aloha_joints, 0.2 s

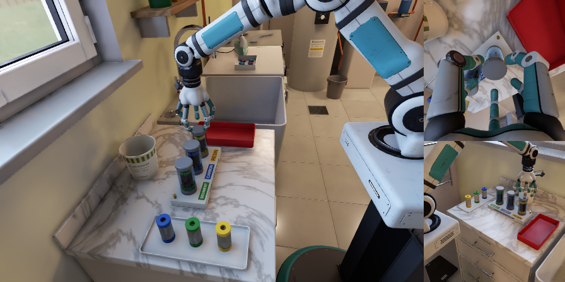R joints 19 36 83 0 60 170, 642 -196 184, 0 0 -100, -99 15 0, 71, tips 0 -43 147, 42 -14 147, 26 35 147, -26 36 146, -42 -14 147. Torso joints 846. Base. Camera 479 557 650, 12 -80 -59, -99 -9 -8
[0.328, 0.631, 1.451, 0.004, 1.055, 2.967, 0.45, 0.000, -0.043, 0.147, 0.042, -0.014, 0.147, 0.026, 0.035, 0.147, -0.026, 0.036, 0.146, -0.042, -0.014, 0.147, 0.846, 0.000, 0.000, 0.000]

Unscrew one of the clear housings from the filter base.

[0.328, 0.660, 1.465, 0.004, 1.012, 2.966, 0.39, 0.000, -0.038, 0.147, 0.037, -0.012, 0.147, 0.023, 0.030, 0.147, -0.023, 0.032, 0.146, -0.037, -0.012, 0.147, 0.847, 0.000, 0.000, 0.000]
